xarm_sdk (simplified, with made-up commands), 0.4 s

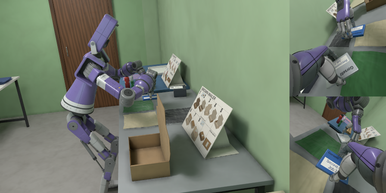R 444 -46 137, 0 0 -100, -1 100 0, 72, tips 15 5 125, 21 92 126, 4 92 125, -12 92 121. L 442 159 137, 0 0 -100, -71 70 0, 72, tips 15 -4 125, 21 -91 126, 4 -91 125, -12 -91 121. Base. Camera 306 -1899 779, 5 94 -33, 99 -8 -9
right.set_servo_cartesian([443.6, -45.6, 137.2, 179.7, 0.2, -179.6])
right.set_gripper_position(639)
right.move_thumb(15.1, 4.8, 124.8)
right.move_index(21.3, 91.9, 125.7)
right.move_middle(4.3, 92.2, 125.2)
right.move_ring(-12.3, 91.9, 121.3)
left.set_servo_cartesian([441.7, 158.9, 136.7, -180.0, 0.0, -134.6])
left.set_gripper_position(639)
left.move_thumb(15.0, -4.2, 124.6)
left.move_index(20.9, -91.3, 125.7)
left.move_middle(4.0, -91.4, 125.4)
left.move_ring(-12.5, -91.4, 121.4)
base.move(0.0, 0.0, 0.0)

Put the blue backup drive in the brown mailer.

right.set_servo_cartesian([441.9, -46.6, 138.3, 179.6, 0.3, -179.6])
right.set_gripper_position(508)
right.move_thumb(15.5, 36.9, 120.8)
right.move_index(20.9, 74.9, 125.9)
right.move_middle(3.8, 81.0, 124.4)
right.move_ring(-12.6, 86.3, 121.5)
left.set_servo_cartesian([440.5, 157.6, 138.0, -180.0, 0.1, -134.6])
left.set_gripper_position(508)
left.move_thumb(15.4, -36.2, 120.7)
left.move_index(20.0, -74.4, 125.9)
left.move_middle(3.9, -79.5, 124.4)
left.move_ring(-11.9, -85.3, 121.4)
base.move(-32.4, -61.8, 0.0)
